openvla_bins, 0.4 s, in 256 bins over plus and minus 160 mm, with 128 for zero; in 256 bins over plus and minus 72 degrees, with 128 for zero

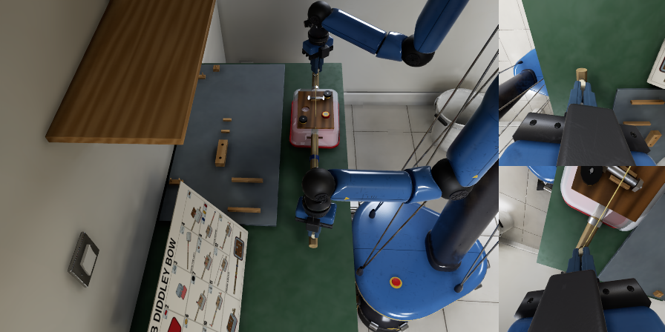R 240 -350 1535, 8 59 80, -87 44 -24, 7. L 174 174 1157, 8 59 80, -95 -19 23, 7. Base. Camera 1142, -8 -59 -80

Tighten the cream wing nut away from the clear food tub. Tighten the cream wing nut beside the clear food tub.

128 127 128 128 128 127 131 128 128 128 128 127 128 126 128 128 128
